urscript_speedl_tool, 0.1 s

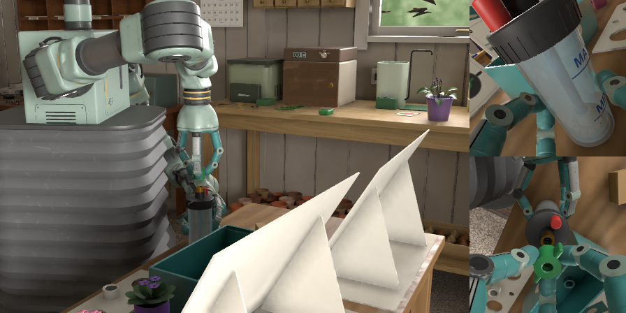R -81 318 1191, 1 100 1, 85 0 -52, 20, tips 0 -19 146, 16 9 146, -15 8 146. L -55 464 1208, 16 15 -98, -99 -2 -16, 32, tips 0 58 146, 6 -4 148, -3 -4 147. Base. Camera 515, 0 23 97, 100 0 0

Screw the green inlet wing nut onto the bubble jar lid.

speedl(in_tool([0.000, 0.000, 0.000, 0.00, 0.00, 0.00]), a=5) # right
rq_move(245) # right
set_thumb([0.000, 0.000, 0.000]) # right
set_index([0.000, 0.000, 0.000]) # right
set_middle([0.000, 0.000, 0.000]) # right
speedl(in_tool([0.000, 0.000, 0.000, 0.00, 0.00, 0.00]), a=5) # left
rq_move(181) # left
set_thumb([0.000, 0.000, 0.000]) # left
set_index([0.000, 0.000, 0.000]) # left
set_middle([0.000, 0.000, 0.000]) # left
set_base([0.000, 0.000, 0.00])
